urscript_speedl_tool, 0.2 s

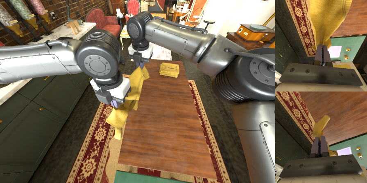R 16 284 388, 4 100 9, 92 0 -38, 4. L -73 273 172, 0 100 0, 92 0 -38, 2. Base. Head 2 52. Camera 739, 0 79 62, 100 0 0

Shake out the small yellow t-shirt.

speedl(in_tool([0.000, 0.000, 0.000, 0.00, 0.00, 0.00]), a=5) # right
rq_move(237) # right
speedl(in_tool([0.000, 0.000, 0.000, 0.00, 0.00, 0.00]), a=5) # left
rq_move(254) # left
set_base([0.000, 0.001, -0.01])
set_head([0.00, 0.00])
